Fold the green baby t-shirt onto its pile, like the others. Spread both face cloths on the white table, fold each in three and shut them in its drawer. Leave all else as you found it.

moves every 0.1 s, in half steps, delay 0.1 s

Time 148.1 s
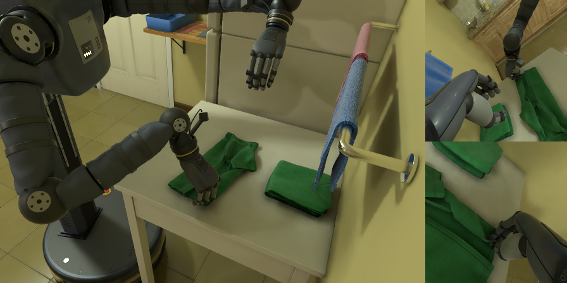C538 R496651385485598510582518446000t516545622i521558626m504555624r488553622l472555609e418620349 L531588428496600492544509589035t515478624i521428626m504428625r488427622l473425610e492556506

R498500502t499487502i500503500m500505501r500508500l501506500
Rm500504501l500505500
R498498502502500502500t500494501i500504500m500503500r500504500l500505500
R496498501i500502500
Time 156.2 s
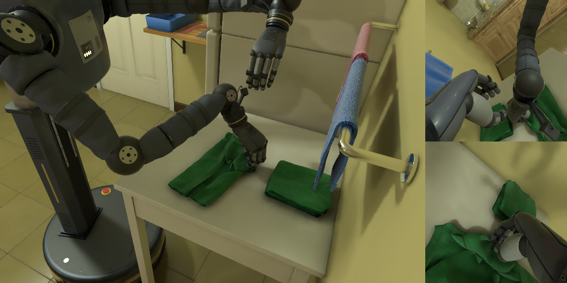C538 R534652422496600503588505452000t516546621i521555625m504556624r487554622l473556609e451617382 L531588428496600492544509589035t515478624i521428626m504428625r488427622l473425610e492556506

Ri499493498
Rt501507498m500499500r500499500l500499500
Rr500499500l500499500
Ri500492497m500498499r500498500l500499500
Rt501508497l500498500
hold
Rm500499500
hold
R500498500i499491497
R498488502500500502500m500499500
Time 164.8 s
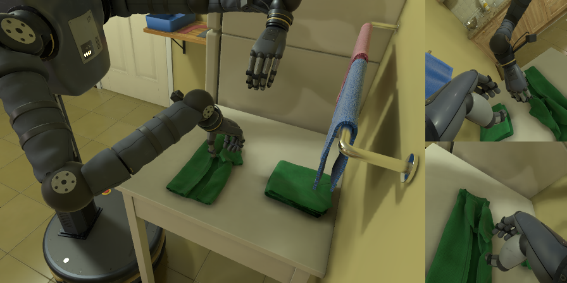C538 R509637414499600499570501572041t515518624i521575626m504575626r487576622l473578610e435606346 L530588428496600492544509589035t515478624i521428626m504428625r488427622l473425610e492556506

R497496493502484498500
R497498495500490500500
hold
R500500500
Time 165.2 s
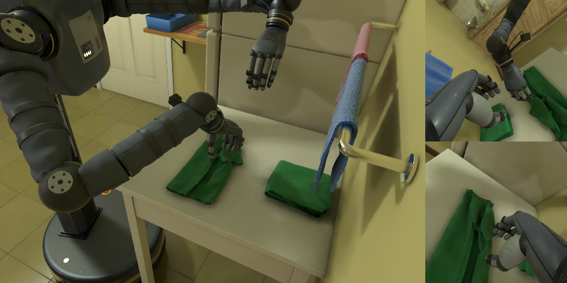C538 R509636413500600500562500579043t515518624i521576626m504576626r487577622l473578610e435605345 L531588428496600492544509589035t515478624i521428626m504428625r488427622l473425610e492556506

hold
Rt500499501
R502502502503500496500
R503502505507500495500t500499500l500501500
R503502505509500493500
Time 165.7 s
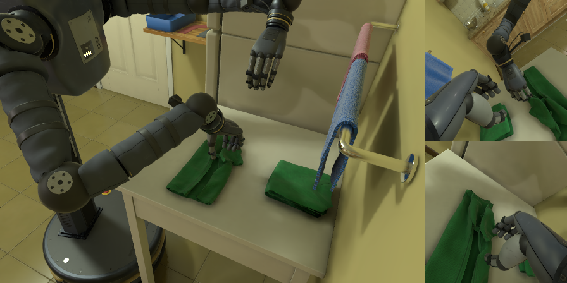C538 R509636414502600502562497579044t515517625i521576626m504576626r487577622l473579610e434606345 L531588428496600492544509589035t515478624i521428626m504428625r488427622l473425610e492556506

R505502505511502492500t500499500i500501500m500501500r500501500
R505506507514500490500t500499500
R507508507514500488500t500499500i500502500m500501500r500502500l499501500
R507510505514500488500t500499500i500501500
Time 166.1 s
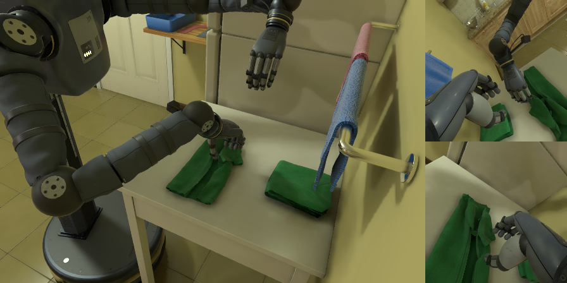C538 R511638415509599512561485578046t515516625i521577626m504577626r487578622l473579610e430608344 L531588428496600492544509589035t515478624i521428626m504428625r488427622l473425610e492556506

R505512505514500488500i500501500m500501500l500502500
R505516505516502488500t500499500
R505518505516502488500t500498500i500501500m500502500r500501500
R503518505514500488500t500499500
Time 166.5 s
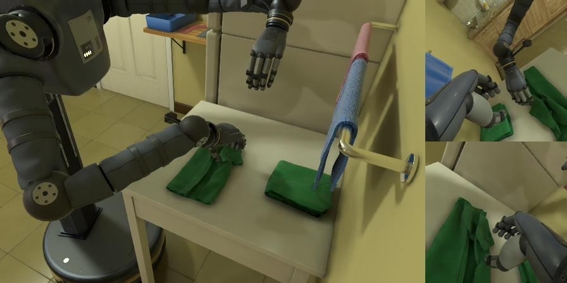C538 R513641417518596523560471575048t515515625i521578626m504578626r487579622l473581610e425612345 L531588428496600492544509589035t515478624i521428626m504428625r488427622l473425610e492556506

R503520507514500488500
R503524505
R503530505
R503532505
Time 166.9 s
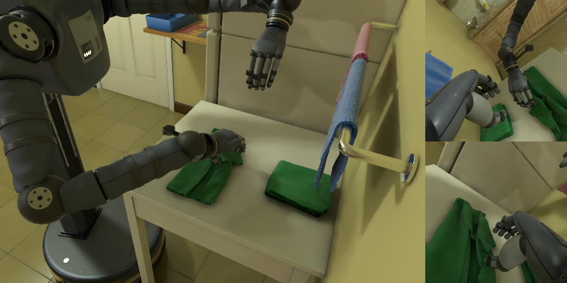C538 R514646418523593529558463572049t515515625i521579626m504580626r487580622l473582610e422615346 L530588428496600492544509589035t515478624i521428626m504428625r488427622l473425610e492556506

R503528505
R502516500
hold
hold
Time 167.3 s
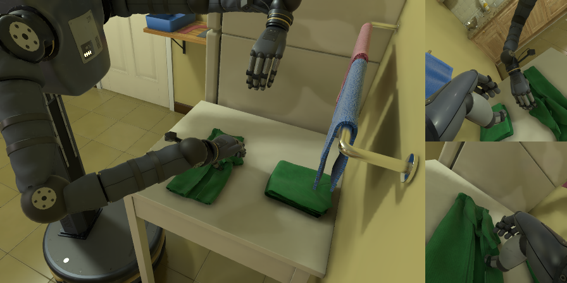C538 R514650418523593529558463572049t515515625i521579626m504580626r487580622l473582610e422617347 L531588428496600492544509589035t515478624i521428626m504428625r488427622l473425610e492556506

hold
Rt500501500i500499500m500499500r500497500l500498500
Rt500505499i500497499m500498499r500493500l500494500
R500500502t500503500i500496500m500496500r500497500l500499500
Rt500503500i500498500m500499500r500496500l500495500
Rt500508499i500496500m500497500r500497500
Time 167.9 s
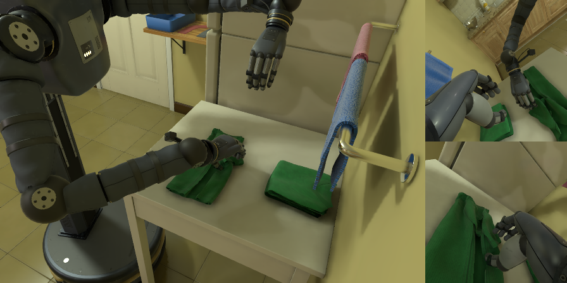C538 R514650418523593529558463573043t515518624i521575625m504577625r487575622l473578610e422617347 L531588428496600492544509589035t515478624i521428626m504428625r488427622l473425610e492556506

Rt500502500i500499500m500499500l500495499
Rt500507499i500496499m500497499r500496500l500496499
Rt500499500i500499500m500499500
R502500502t500505500i500496500m500498500
Rt500498501i500500501m500497501r500502500l499502500
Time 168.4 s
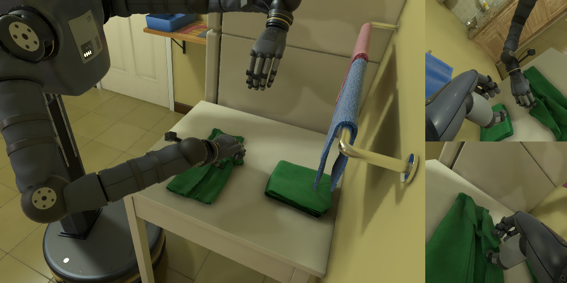C538 R514650418523593529558463573035t515523624i521572625m504575625r487570622l473572609e422617348 L531588428496600492544509589035t515478624i521428626m504428625r488427622l473425610e492556506

R500500500t500504500i500499500m500499500r500499500l499499500
Rt500499500i500498500m500497500r501500500l500500501
Rt500503500m500499500r500495500l500495500
Rt500506498i500496499m500498499r500496500l500496500
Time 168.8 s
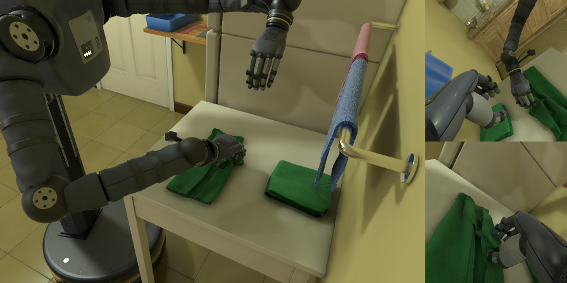C538 R514650419523593529558463573031t515525624i521570625m504572625r488570622l472572609e422617348 L531588428496600492544509589035t515478624i521428626m504428625r488427622l473425610e492556506

R500500502t500499500i500499500m500498500r500497500l500497500
Rt500504499i500497499r500498500l500498500
Rt500498501i500499500m500498500r500501500l500501500
Rt500502500m500499500r500499500l500498500
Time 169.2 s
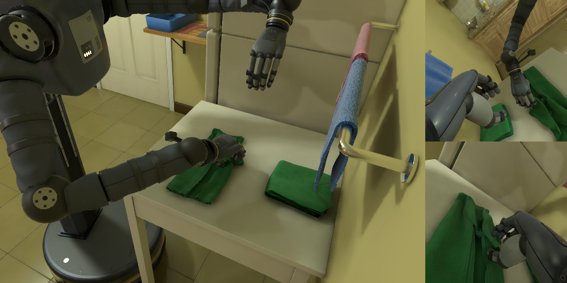C538 R514650419523593529558463573026t515528623i521567625m504570625r487566622l473568609e422617348 L531588428496600492544509589035t515478624i521428626m504428625r488427622l473425610e492556506

Rt501507498i500496499m500497499r500498500
Rt500501500i500501500m500499500
Rt500505499i500498500m500498500l500499500
Rt499497501i500503501m500501500r500499500l500499500
Rt500503500i500498500m500499500r500499500l500499500
Rt500497501i500499500m500497500r500501500l500501500
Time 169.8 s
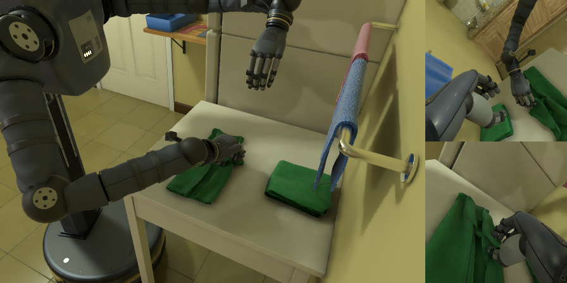C538 R514650419523593529558463573021t515531623i521566625m504568625r487564622l473566609e422617348 L531588428496600492544509589035t515478624i521428626m504428625r488427622l473425610e492556506

Rt500502500i500499500m500499500r500499500l500499500
R502500500t501508498i500496499m500497499r500498500l500498500
Rt501515496i500493499m500496499
Rl500498500
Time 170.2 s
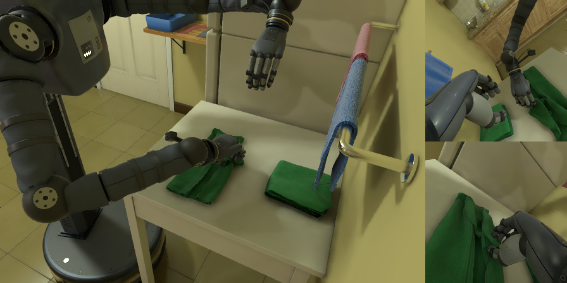C538 R515650419523593529558463572010t516538622i521562624m504564624r487562622l473564609e422617348 L531588428496600492544509589035t515478624i521428626m504428625r488427622l473425610e492556506

Ri500495499r500498500l500498500
Rt500505499i500496499m500497500r500497500l500497500
hold
R500500502t500504499i500496499m500497500r500498500l500498500
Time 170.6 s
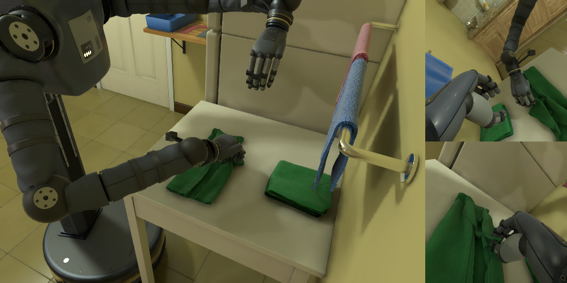C538 R515650419523593529558463573000t516545621i521559624m504561624r487559622l473561609e422617348 L531588428496600492544509589035t515478624i521428626m504428625r488427622l473425610e492556506

Rt500505498i500495498m501497499r500498500l500498500
Ri499494498r500498500l500498500
hold
R502498502
hold
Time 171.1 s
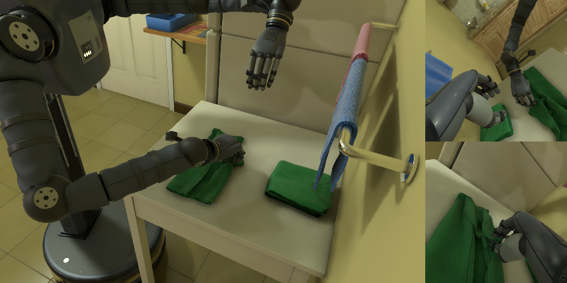C538 R515650419523593529558463573000t516545621i520559624m505559624r487557622l473559609e422617348 L531588428496600492544509589035t515478624i521428626m504428625r488427622l473425610e492556506

R500500500
Rt501505498
hold
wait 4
R500494502500496500500
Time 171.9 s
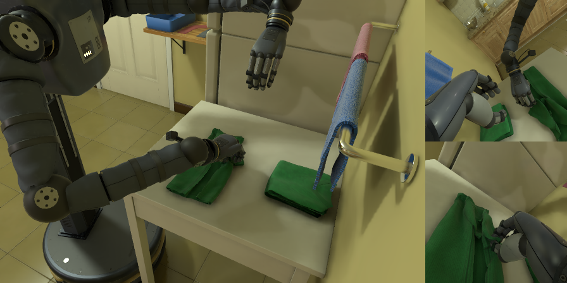C538 R515650419523593529558463573000t516545621i520559624m505559624r487557622l473559609e422617348 L531588428496600492544509589035t515478624i521428626m504428625r488427622l473425610e492556506

R498486502500492500500
R498482502498490500500
R497482504498490502500
R497482506498488502500
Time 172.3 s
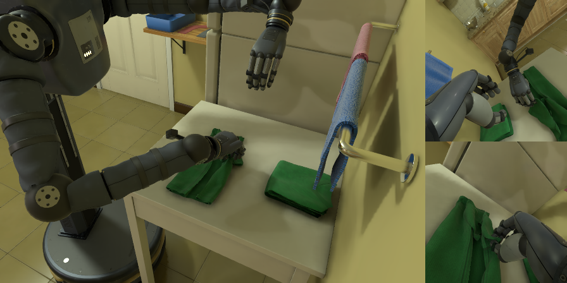C538 R514647420521593529553464577000t516545621i520559624m505559624r487557622l473559609e424615348 L531588428496600492544509589035t515478624i521428626m504428625r488427622l473425610e492556506

R497480506500486502500
R497484506498486502500
R495486507498484502500
R493490509498484502500
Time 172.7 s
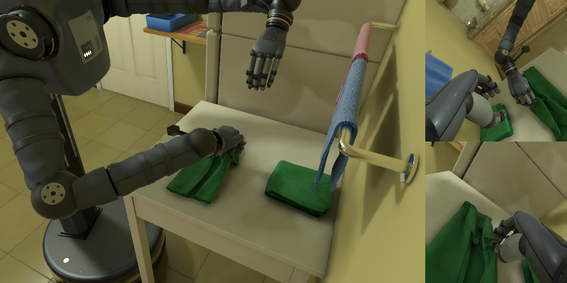C538 R513643421516594530545466583000t516545621i520559624m505559624r487557622l473559609e428614348 L531588428496600492544509589035t515478624i521428626m504428625r488427622l473425610e492556506

R493492509496484501500
R492492511496484501500
R492492513496482501500
R490494515496482501500
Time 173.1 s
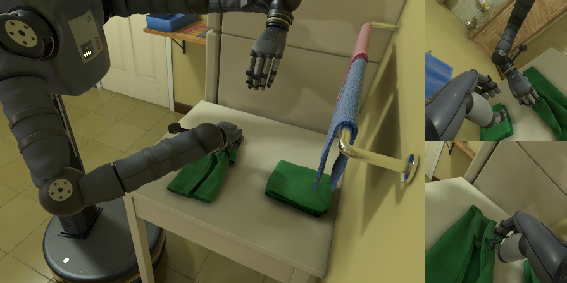C538 R512642423512595529536468588000t516545621i520559624m505559624r487557622l473559609e431613349 L531588428496600492544509589035t515478624i521428626m504428625r488427622l473425610e492556506

R490496515495484503500
R490496515495484503500
R490498515496484501500
R490502513494484501500
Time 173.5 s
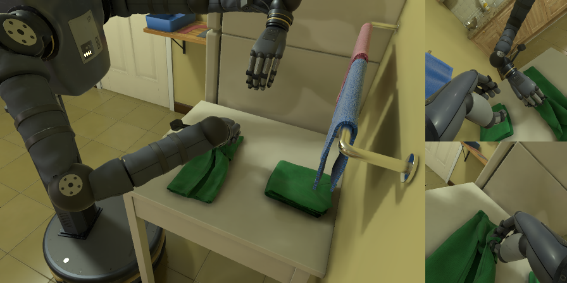C538 R509641427507596527523472593000t516545621i520559624m505559624r487557622l473559609e436611351 L531588428496600492544509589035t515478624i521428626m504428625r488427622l473425610e492556506

R490506513494484501500
R490508513496486501500
R490508513496488499500
R490510513496488499500
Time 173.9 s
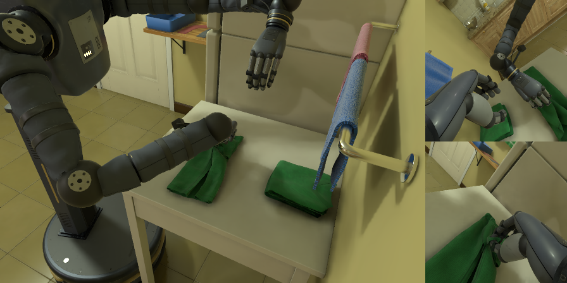C538 R507642429504597524513476596000t516545621i520559624m505559624r487557622l473559609e438611353 L531588428496600492544509589035t515478624i521428626m504428625r488427622l473425610e492556506

R490512511496490501500
R493510509496490501500
R493508509498492500500
R495506505498496500500
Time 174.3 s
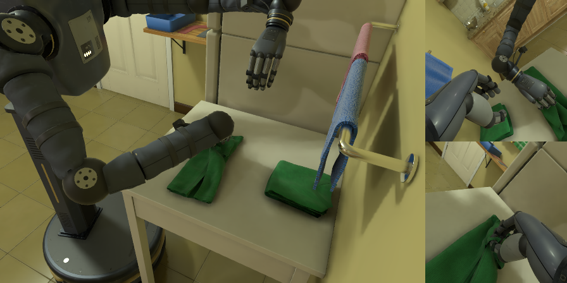C538 R505645431502598521506479598000t516545621i520559624m505559624r487557622l473559609e440611355 L531588428496600492544509589035t515478624i521428626m504428625r488427622l473425610e492556506

hold
R500500500500500500500
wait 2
R502502498500502500500
R507506497498504500500
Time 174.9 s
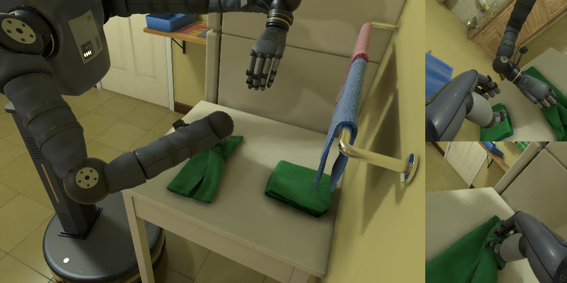C538 R505645431501598521506479598000t516545621i520559624m505559624r487557622l473559609e440611355 L531588428496600492544509589035t515478624i521428626m504428625r488427622l473425610e492556506

R509508497496506501500
R509508497496506501500
R507508497498506500500
R507508497498506500500
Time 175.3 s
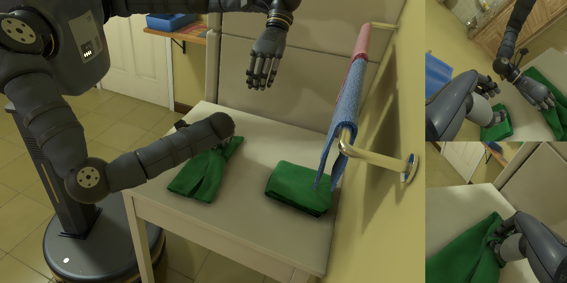C538 R506647430502598518510481598000t516545621i520559624m505559624r487557622l473559609e440611356 L531588428496600492544509589035t515478624i521428626m504428625r488427622l473425610e492556506

R507508497496506501500
R509508497496508501500
R506506499496508499500
R502504500496508499500
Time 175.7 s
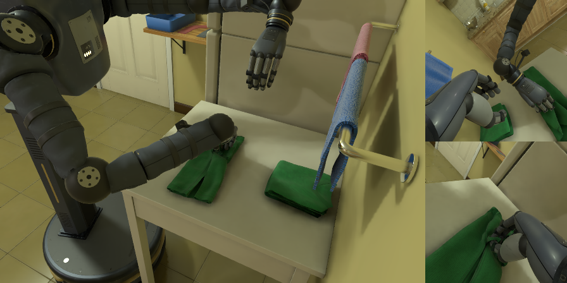C538 R508649430502599515516484598000t516545621i520559624m505559624r487557622l473559609e441611356 L531588428496600492544509589035t515478624i521428626m504428625r488427622l473425610e492556506

R500502500
Rt500504499i500495499
Rt500502500i500496499m500499500
Rt500501500
Rt500497501i500498500m499501501r500501500l500501500
R500500500t499491502i500502501m499503501r500505500l499504500
